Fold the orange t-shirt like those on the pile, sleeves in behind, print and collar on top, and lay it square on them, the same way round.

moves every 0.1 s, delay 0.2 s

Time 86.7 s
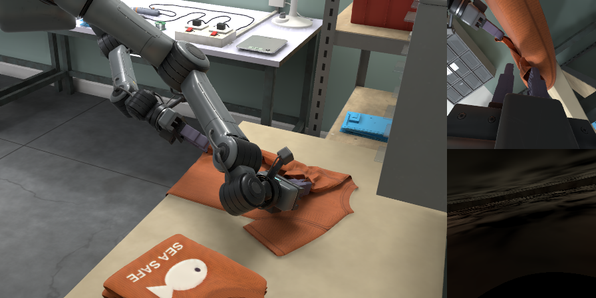C528 R553649484569531565431500573003e481595523 L497648527582526449519572567012e420617635

L500502501500500500497
hold
L500500500500500500506
hold
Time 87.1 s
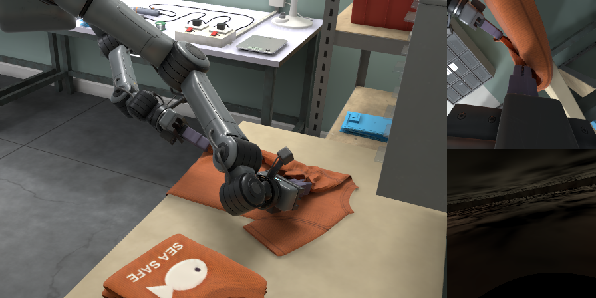C528 R553649484569531565431500573003e481595523 L497649527582526449519572567002e420617635

hold
L500500500500500500495
hold
hold
hold
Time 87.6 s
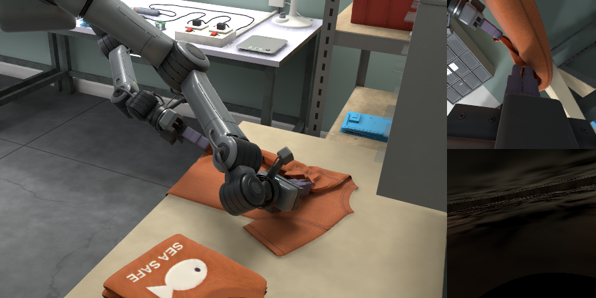C528 R553649484569531565431500573003e481595523 L497649527582526449519572567005e420617635

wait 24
L499500500499500500500
L498500500497500501500
L497500500496500501500
R500500499 L496500500496500501500
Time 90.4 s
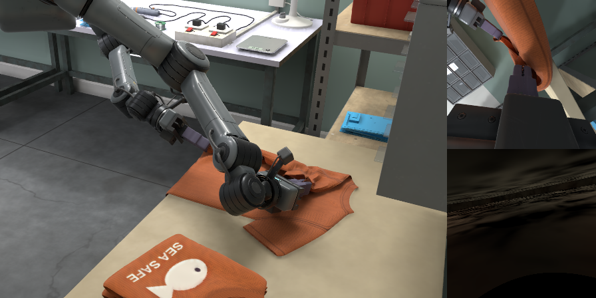C528 R553649484569531565431500573003e481595523 L497649527582526449519572567002e420617635

L496500500495500502500
R499500499 L496500500494500502500
R499500499 L495500500493500502500
R500500499 L494500500492501502500
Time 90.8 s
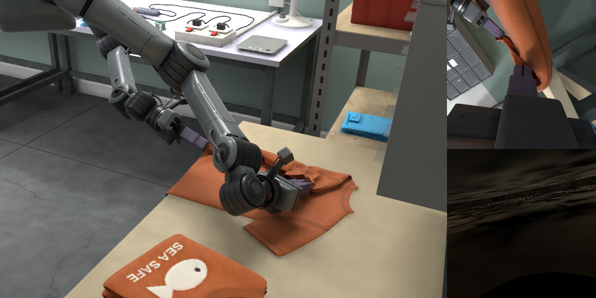C528 R553649484569531565431500573003e481595523 L495649527582524448517577562002e418618636

R500500499 L494499500492501502500
R500500499 L494500500492500502500
R500500498 L494501500491500503500
L494501500491500503500
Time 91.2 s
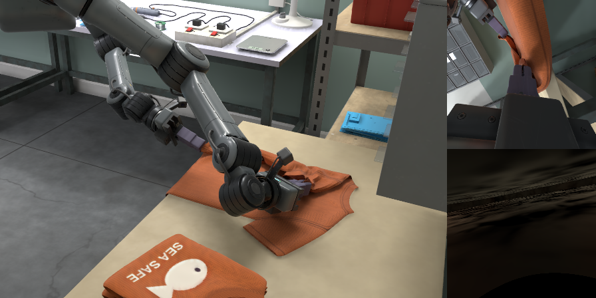C528 R553649484569531565431500573003e481595522 L493649527580521444515584553002e416620638

R500500499 L495500500491500502500
R500500499 L495500500491501502500
L495501500491501503500
R499501499 L495502500491501503500
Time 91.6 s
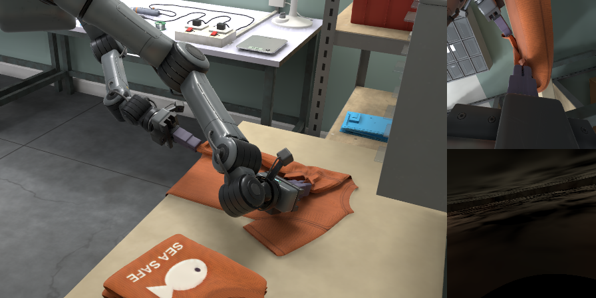C528 R553649483569531565431500573003e481595522 L490649527580516442511591541002e412622638

R499501499 L495503501492500502500
R500500498 L496503501492500502500
L496502500493501502500
L497502500494501501500
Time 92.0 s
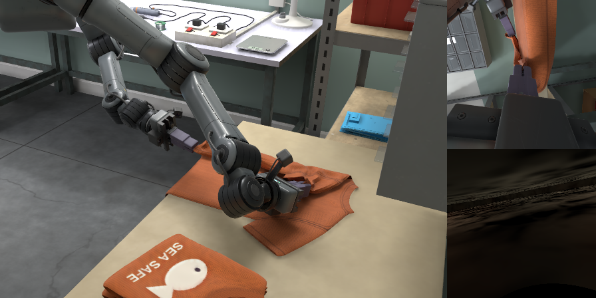C528 R552649482569531565431500573003e481595521 L488650528579511439508596527002e409624639

R500500500 L498502501494500501500
L498502500495500501500
L498502500496500501500
R500500499 L499501500497500501500
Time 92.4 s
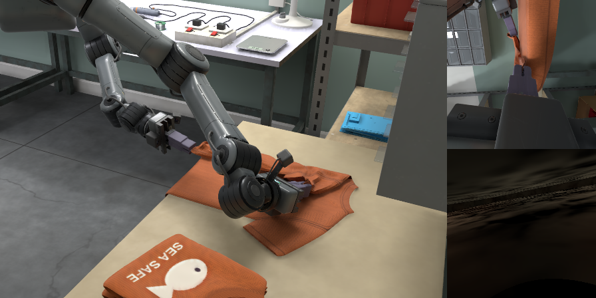C528 R553649482569531565431500573003e481595521 L487651528578507438506598518002e407624638

hold
hold
hold
L499500500
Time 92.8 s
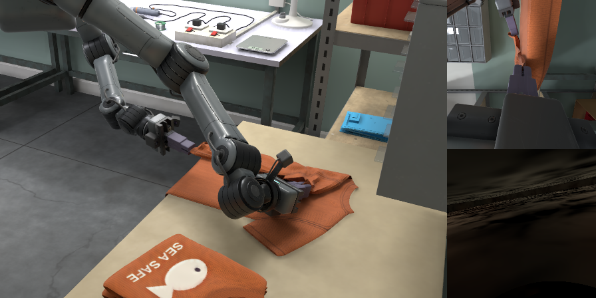C528 R552649482569531565431500573003e481595521 L486651528578505437505599514002e406625638

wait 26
L501502500
R500501500500500500510 L501504499
R500501500500500500505 L501504499
R499501499500501500506 L500504500
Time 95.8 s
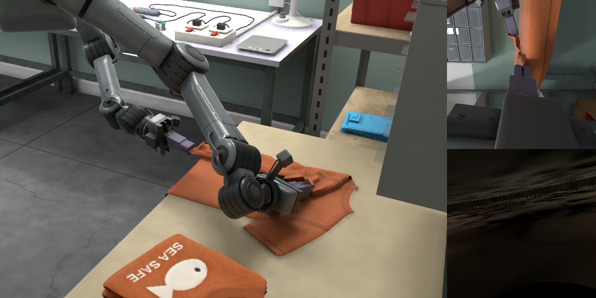C528 R552649482569531565431500573003e481595521 L486652528578505437505599514002e406625638

L500504500
R500501500500500500510 L500503500500500500510
L501502500500500500505
R500500499500500500505 L501502500500500500508
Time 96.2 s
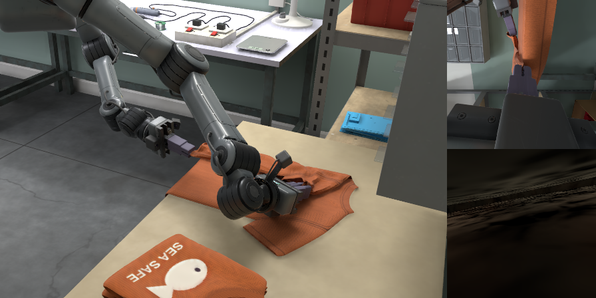C528 R552650482570531565432500573012e481595521 L487654528578505437505599514002e406625637

hold
R499500499
hold
R500500500500500500505
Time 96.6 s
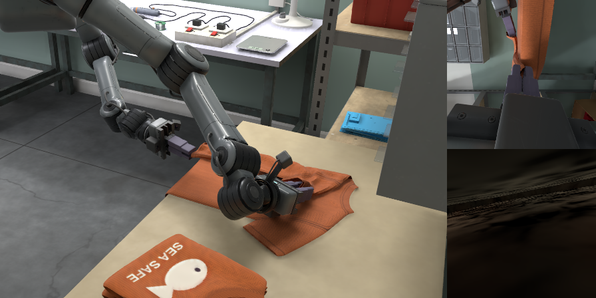C528 R552650482569531565432500573018e481595520 L487654528578505437505599515011e405625637

R499500500 L500501500
R498500499 L500501500500500500507
R497499497 L499501500
R495499494500500500503 L498501501
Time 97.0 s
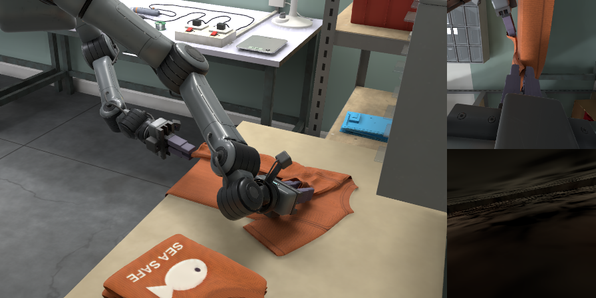C528 R552650481569531565432500573023e481596520 L487655528578505437505599514016e405625636

R493499492 L496501503
R492498491 L493501505500500500503
R491498491 L491502506
R491497491499500500500 L490501506
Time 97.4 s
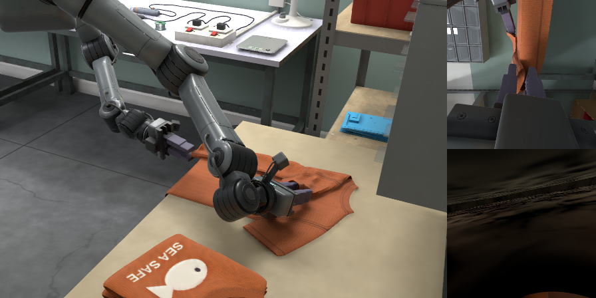C528 R550649479569531565432500573026e481596519 L486655528578505437505599514017e405625637

R492497492497500501500 L490500506
R493497493494500503503 L491501507499500500504
R492495495491500504500 L492500506
R492492495490500504500 L493500506500500500500
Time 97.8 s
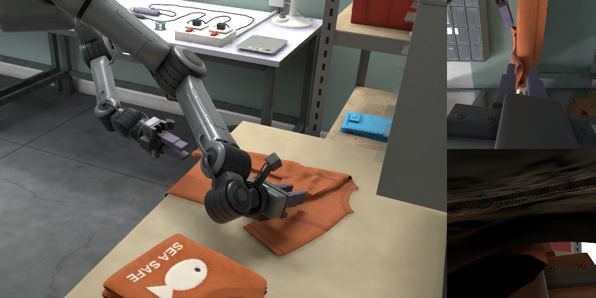C528 R546648475569533564432501573026e480597518 L482655531578505437505599515020e403626641

R492490496490500504500 L494500505
R492488495490500504500 L495500505500500500503
R492487496491500504500 L495499505
R492486497491500504500 L496499505
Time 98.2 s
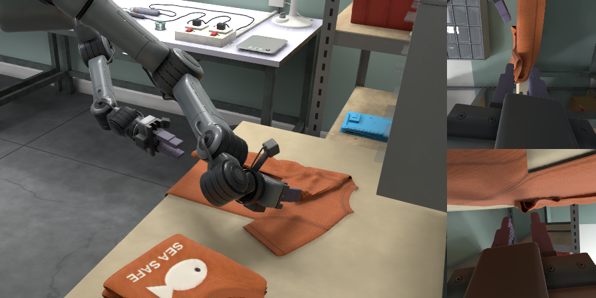C528 R542644473566548557432508573029e477601525 L478655534578505437505599514027e400627645

R492486496491500504500 L496499504
R493487497493500504500 L496499504
R496492498496500502500
R499497500
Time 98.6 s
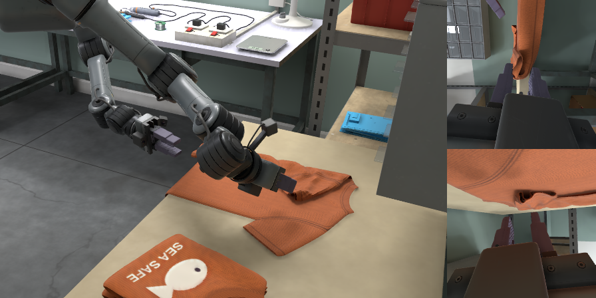C528 R539639471563559551431513571029e474604528 L476655536578505437505599514027e399627647

hold
hold
R497500499496497500500 L501498501498499503500
R495500498492495500500 L502497503496499505500
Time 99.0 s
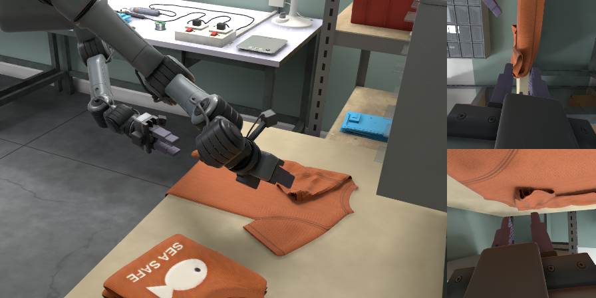C528 R538636471562561548431515571029e473606528 L476655536578505437505599514027e399627647

R494501498491495500500 L502496504494499506500
R494501498490495500500 L503496504494498507500e500500503
R493500497489494500500 L503495504493498508500
R493500497488493500500 L503495503493498508500
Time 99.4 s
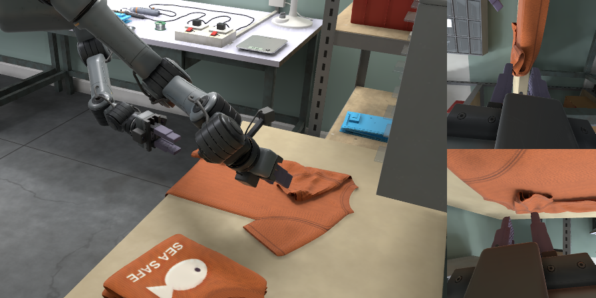C528 R536637470559567545426522564029e470609528 L477653538578507438497600507027e399627649

R492500497488493500500 L504495503493498509500
R492500497487493500500 L504495504492498509500
R492500496486492500500 L504494504492497509500
R492501497486492500500 L504495504492497510500
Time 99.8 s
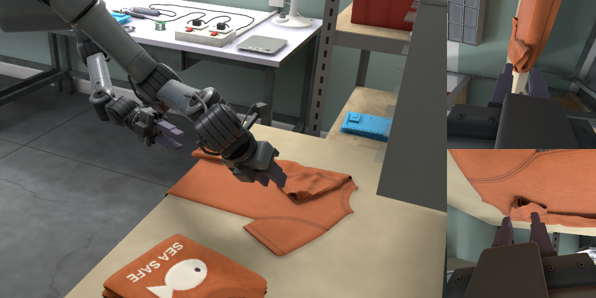C528 R533637469555574539421532552029e467611529 L478652539579510440485599497027e398628650

R491500496486492500500 L504494504491498510500
R491500496486492500500 L505494505491497510500
R491500496485492500500 L505495504491497511500
R491499495484491500500 L505495503490497511500
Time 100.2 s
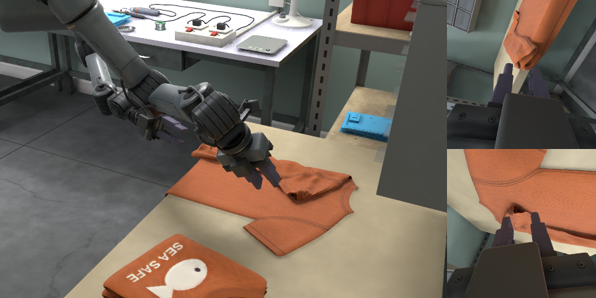C528 R529637467551581528416541534029e461616529 L480649541580514441471594484027e396628650

R490499495484491500500 L505495504490497511500
R491499495484491500500 L505495504490497511500
R491499495483490500500 L505495504490496511500
R490499495483491500500 L506495503490495510500
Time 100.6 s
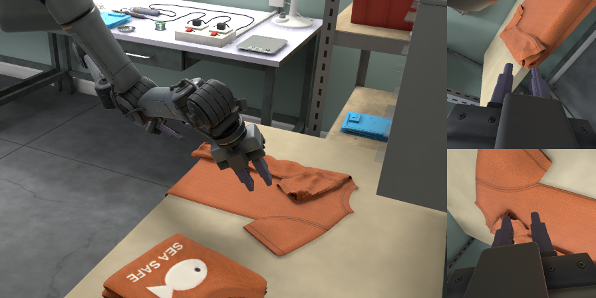C528 R525636465548587514412547512029e454621529 L482647542580519443457585469027e394629651

R490499495484491500500 L506495503490494510500e498501496
R491499495484491500500 L506495503490494511500e498501496
R492498495484491500500 L507495504490495511500
R491498495484491500500 L506496503491495510500
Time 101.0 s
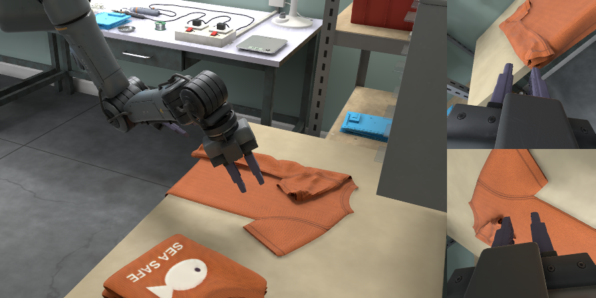C528 R520636463547588499412546487029e445625529 L485645544580524445447570453027e392629649

R491498495484491500500 L506495503491494510500
R491498495484491500500 L506495502490494510500
R491498495484491500500 L506496502490495510500
R492498496485491500500 L506497503491495509500
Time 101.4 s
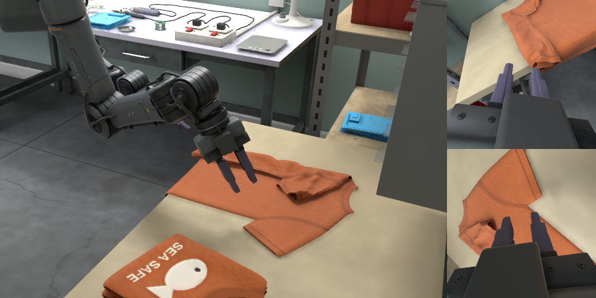C528 R517635461548586483416540464029e434629527 L488642546581529448442553439027e390630646

R493498496486492500500 L506497503492495509500
R493498496486492500500 L506497501492495509500
R493498495486492500500 L506497501492495509500
R493497496487493500500 L506497501492495508500
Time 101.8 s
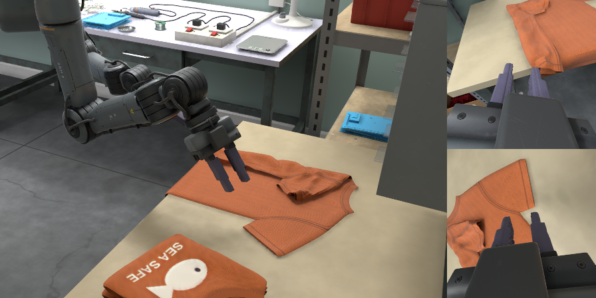C528 R513634459551580468423527443029e417632521 L491641547580534450440533427027e388631641

R494497497488493500500 L505498501492496508500
R494498497488493500500 L505498501493496508500
R495498497489494500500e464489463 L505497501494496507500
R495497497490494500500e466486460 L504498500494496506500
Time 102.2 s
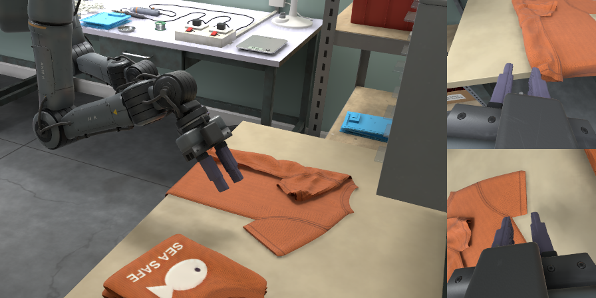C528 R510633457554574460429515431029e407632514 L493640547579538451442517420027e387631638

R495498497490494500500e470484463 L504499500494497506500
R496499498491495500500 L504499501495498506500
R498499500 L503499502497498503500
hold
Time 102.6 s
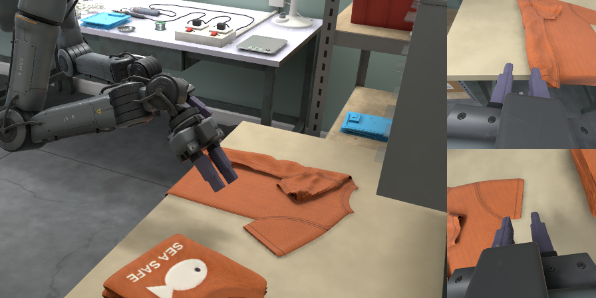C528 R508632456558566453436503424029e392626497 L495639547577541452446504416027e387631634

hold
hold
R500500500 L500500500
R501500501
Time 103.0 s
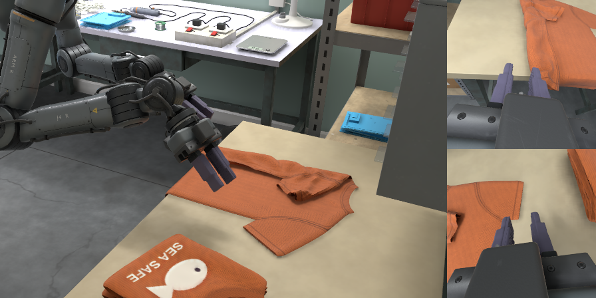C528 R507632456560565452437500422029e388623492 L496639548577542452447500415027e387631633

R502500502500499500500 L501500502 B500500498
R502500503 L501500503 B500500497
R503500504500499500500 L501500504500499500500 B500500496
R505500505 L501500504500498500500 B500500494
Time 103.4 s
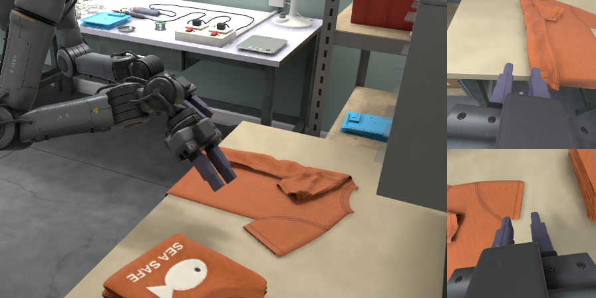C528 R507631456560565452438500422029e389623492 L496639548577542452447500415027e387631633

R506500505500499500500 L501500505 B500500493
R507500506500498500500 L502500506500499500500 B500500492
R508500509500498500500 L502500508500498500500 B500500491
R509500510500498500500 L502500509500498500500 B500500490
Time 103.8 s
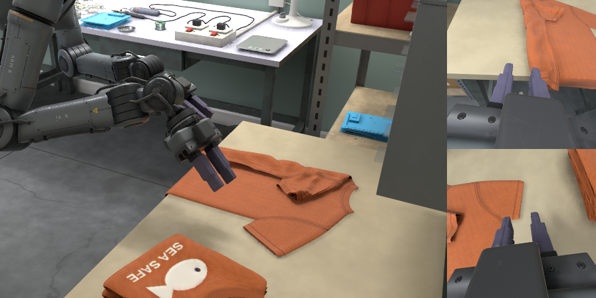C528 R507632456559565452437500422029e388622490 L496639547577542452447500415027e387631634

R509500510500498500500 L502500508500498500500 B500500489
R510500511500497499500 L503500509500497500500 B500500488
R511500512500497500500 L503500511500497500500 B500500487
R513500513500497500500 L502500512500497500500 B500500486
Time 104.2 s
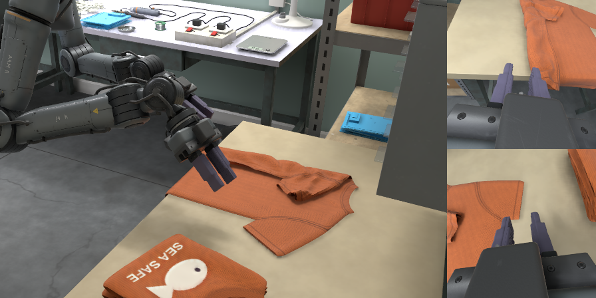C528 R507632456560564452437500422029e388622486 L496639548577542452447500415027e388631635

R514500513500497500500 L503500512500497500500 B500500484
R514500514500497500500 L504500513500497500500 B500500483
R514500516500496500500 L504500514500496500500 B500500483
R515500517500496500500 L503500515500496500500 B500500482
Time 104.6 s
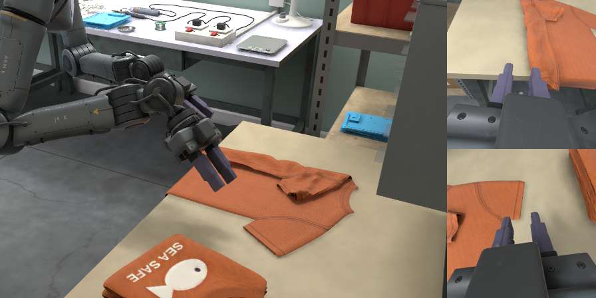C528 R507632456560564452437500422029e387620481 L496639548577542452447500415027e390631637

R516500517500496500500 L503500515500496500500 B500500481
R516500517500496500500 L504500515500496500500 B500500481
R517500518500496500500 L505500516500496500500 B500500480
R518500520500496500500 L504500517500496500500 B500500479
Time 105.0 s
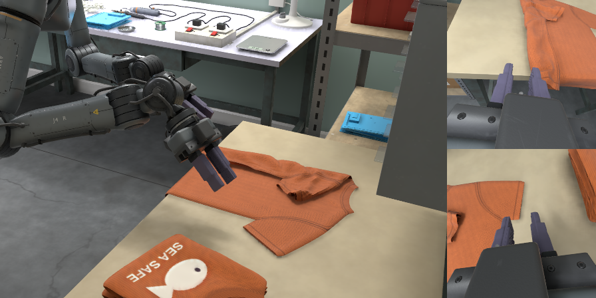C528 R507632456560564452438500422029e387620478 L495639548577542452447500415027e392632638

R518500520500496500500 L504500517500496500500 B500500478
R518500520500495500500 L505500518500495500500 B500500478
R519500520500495500500 L505501518500495500500 B500500477
R519500521500495500500 L504501519500495500500 B500500477
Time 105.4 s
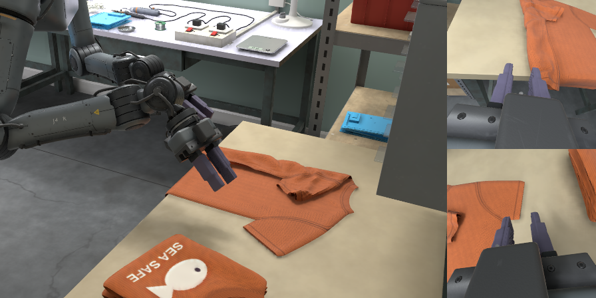C528 R507632456560564452437500422029e387618472 L496639548577542452447500415027e395632640

R519500521500495500500 L504499519500496500500e499500509 B500500477
R520500521501495500500 L505499519500496500500e500500509 B500500476
R521500522501495500500 L506500519500495500500e498500507 B500500476
R520500522500495500500 L505500519500495500500e497500506 B500500476
